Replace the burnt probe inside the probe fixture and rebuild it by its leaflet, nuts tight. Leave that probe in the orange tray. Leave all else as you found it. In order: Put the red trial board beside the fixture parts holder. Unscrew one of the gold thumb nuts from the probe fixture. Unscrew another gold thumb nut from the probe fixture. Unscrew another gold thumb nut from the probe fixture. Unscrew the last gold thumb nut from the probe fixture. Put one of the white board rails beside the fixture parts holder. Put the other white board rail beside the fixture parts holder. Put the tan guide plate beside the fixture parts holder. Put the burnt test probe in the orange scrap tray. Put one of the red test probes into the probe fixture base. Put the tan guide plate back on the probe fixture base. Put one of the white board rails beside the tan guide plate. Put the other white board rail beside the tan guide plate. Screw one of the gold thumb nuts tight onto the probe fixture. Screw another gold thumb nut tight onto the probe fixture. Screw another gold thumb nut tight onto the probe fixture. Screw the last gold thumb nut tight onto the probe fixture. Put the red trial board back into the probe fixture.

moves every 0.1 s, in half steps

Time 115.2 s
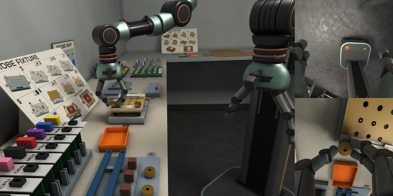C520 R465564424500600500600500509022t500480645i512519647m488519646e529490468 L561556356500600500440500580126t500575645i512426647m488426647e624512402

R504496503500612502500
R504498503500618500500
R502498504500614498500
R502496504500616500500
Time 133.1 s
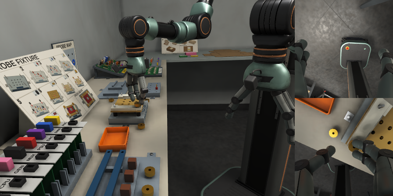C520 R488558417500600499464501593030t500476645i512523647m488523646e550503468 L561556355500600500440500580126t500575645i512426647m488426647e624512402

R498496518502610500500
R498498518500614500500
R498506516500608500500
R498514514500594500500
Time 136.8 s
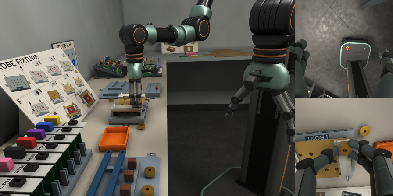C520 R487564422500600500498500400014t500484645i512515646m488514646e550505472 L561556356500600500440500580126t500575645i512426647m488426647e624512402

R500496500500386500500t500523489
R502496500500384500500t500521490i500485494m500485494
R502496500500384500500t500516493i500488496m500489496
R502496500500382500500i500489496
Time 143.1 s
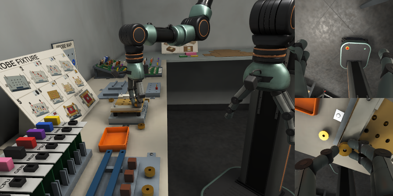C520 R488564421501600500464500593015t500483644i512515646m488516646e550505472 L561556355500600500440500580126t500575645i512426647m488426647e624512402

R504496501500386502500
R502496502500382500500t500522490i500483493m500482493
R502496502500386500500
R502496502500386500500
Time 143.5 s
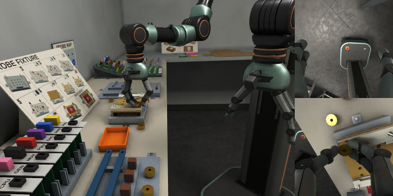C520 R488564422500600500403500525015t500483644i512515646m488516646e550505472 L561556356500600500440500580126t500575645i512426647m488426647e624512402

R502496502500386500500t500520490i500484493m500483493
R502496502500384500500t500520491
R500496502500384500500t500519492i500485494m500484494
R500496502500384500500
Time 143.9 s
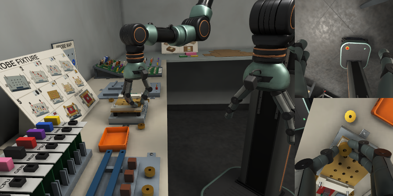C520 R488564422500600500417500445015t500483645i512515646m488516646e550505472 L561556356500600500440500580126t500575645i512426647m488426647e624512402

R500496502500384500500
R500496502500382500500
R500496502500386500500t500518492i500487495m500486495
R500496502500386500500
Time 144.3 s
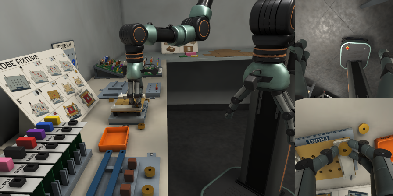C520 R487564422500600500477500403015t500483645i512515646m488516646e550505472 L561556355500600500440500580126t500575645i512426647m488426647e624512402

R500496500500384500500
R500496500500382500500
R500496500500384500500
R500496500500384500500
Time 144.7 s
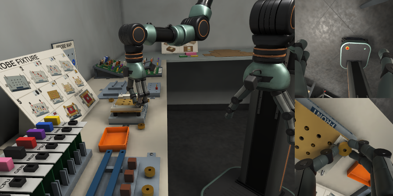C520 R487564422500600500566500425015t500483645i512515646m488516646e549505472 L561556356500600500440500580126t500575645i512426647m488426647e624512402

R502496500500386500500
R502496500500386502500
R502496500500382502500t500517493i500488495
R502496500500382500500m500486495
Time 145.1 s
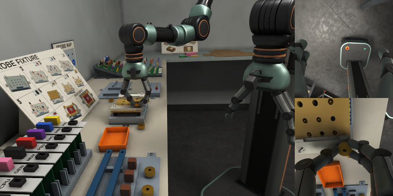C520 R487564422500600500599500489016t500483645i512515646m488516646e550505472 L561556355500600500440500580126t500575645i512426647m488426647e624512402

R502496500500386500500
R502496500500420500500m500487495
R502498500500464500500
hold
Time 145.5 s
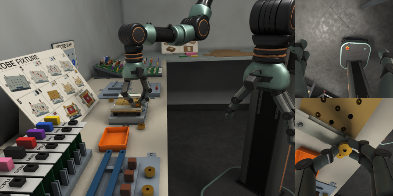C520 R487564422500600500589500545016t500483645i512515646m488516646e549505472 L561556355500600500440500580126t500575645i512426647m488426647e624512402

hold
Rt500511496i500492497m500491497
Rt500503499i500498499m500498499
Rt500499500i500501500m500501500
R502496502500504500500t500498500i500502500m500502500
R502498502500512500500t500497500i500503500m500503500
R502498502500524500500
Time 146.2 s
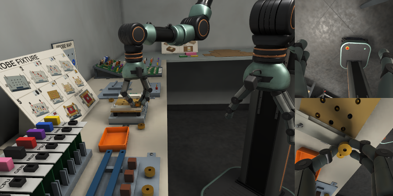C520 R487564422500600500590500543020t500481645i512518647m488519647e549505472 L561556356500600500440500580126t500575645i512426647m488426647e624512402

R502498502500560500500t500498500i500502500
R502498502500596500500i500502500m500502500
R502498504500612500500t500499500i500502500m500501500
R502498504500612500500
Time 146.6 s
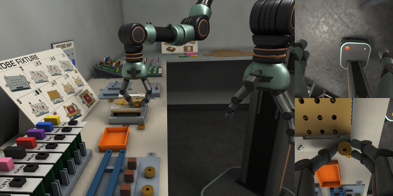C520 R487564422500600500600500494025t500479645i512520647m488521647e549505472 L561556355500600500440500580126t500575645i512426647m488426647e624512402

R502498504500616500500t500499500
R502498502500614500500
R502498502500614500500
R502498502500614500500
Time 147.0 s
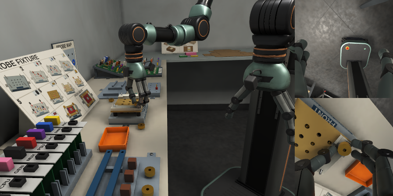C520 R487564422500600500553500415026t500478645i512521647m488521647e549505472 L561556355500600500440500580126t500575645i512426647m488426647e624512402

R504498501500616500500
R504498501500618500500
R504498501500616500500
R504496499500614500500
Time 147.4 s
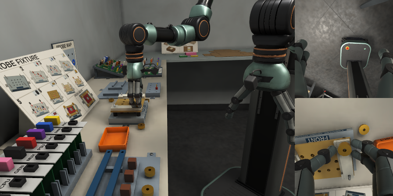C520 R487564422500600500471500404026t500478645i512521647m488521647e550505472 L561556355500600500440500580126t500575645i512426647m488426647e624512402

R504496499500614500500
R502498500500614500500
R502498500500616500500
R502498500500616500500
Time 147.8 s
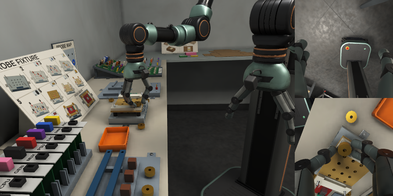C520 R488564422500600500409500459026t500478645i512521647m488521647e550505472 L561556355500600500440500580126t500575645i512426647m488426647e624512402

R502498500500614500500
R502498500500618500500
R502498500500616500500
R502498500500616500500
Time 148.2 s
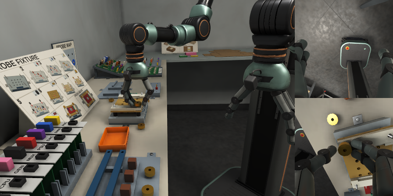C520 R488564422500600500408500540026t500478645i512521647m488521647e550505472 L561556355500600500440500580126t500575645i512426647m488426647e624512402

R500498500500616500500
R500498500500618500500
R500498500500614500500
R500496502500616500500
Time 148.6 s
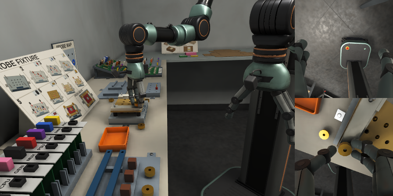C520 R487564421500600500470500595026t500478645i512521647m488521647e550505471 L561556355500600500440500580126t500575645i512426647m488426647e624512402

R500496502500614500500
R500498502500614500500
R500498502500612500500
R500498502500580500500
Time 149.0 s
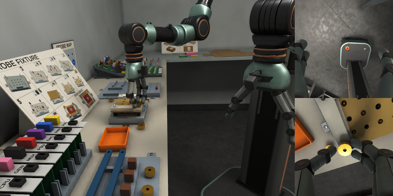C520 R487564421500600500551500586026t500478645i512521647m488521647e549505472 L561556355500600500440500580126t500575645i512426647m488426647e624512402

R502498502500538500500
hold
hold
Rt500501500i500498500m500498500
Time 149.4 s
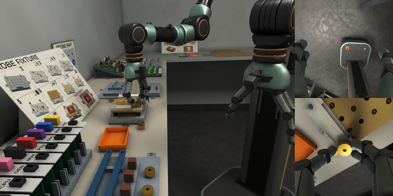C520 R487564422500600500565500576026t500478645i512521647m488521647e549505472 L561556355500600500440500580126t500575645i512426647m488426647e624512402

R502498500500498500500t500504500i500495500m500495500
hold
R502498502500496500500t500504500i500496500m500496500
R502498502500490502500t500501499i500498499m500498499
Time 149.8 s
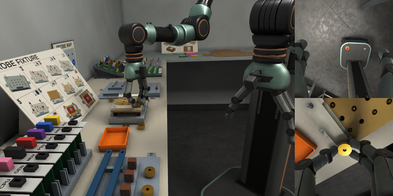C520 R487564422501600500563500577019t500481645i512518647m488517647e549505472 L561556356500600500440500580126t500575645i512426647m488426647e624512402

R502498500500476502500t500509497i500492497m500493497
R502498500500440500500t500514494i500489496m500489496
R502496500500404500500t500517493i500487495m500488495
R502496502500388500500i500487495m500488495
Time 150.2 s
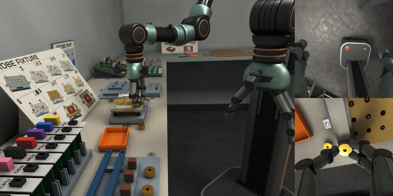C520 R487564421500600500517500599015t500484644i512516646m488515646e550505471 L561556355500600500440500580126t500575645i512426647m488426647e624512402

R504496501500384500500t500517493i500486495m500486495
R502496502500384500500
R502496502498384500500i500486495
R502496502498386500500
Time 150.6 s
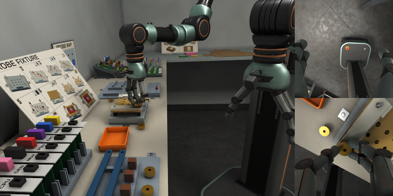C520 R488564421500600500445500584014t500484644i512515646m488515646e550505472 L561556355500600500440500580126t500575645i512426647m488426647e624512402

R502496502500386500500
R502496502500384500500
R502496502500382500500
R502496502498384500500
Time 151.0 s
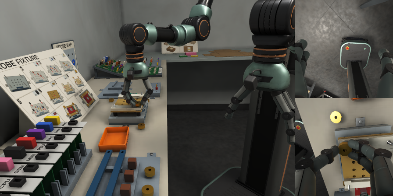C520 R488564422500600500400500504014t500484645i512515646m488515646e550505472 L561556356500600500440500580126t500575645i512426647m488426647e624512402

R502496502498386500500
R502496502500386500500
R500496502500386502500
R500496502500384500500
